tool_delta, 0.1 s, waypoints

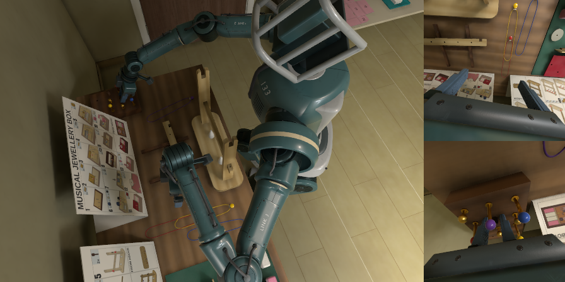R -399 1046 723, -44 88 -15, 31 0 -95, 24. L -120 853 270, -14 99 -2, 15 0 -99, 110. Base. Camera 1097, -1 90 44, 100 2 0

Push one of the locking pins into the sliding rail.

R500500500499500500477 L500500500500500499500 B500500500
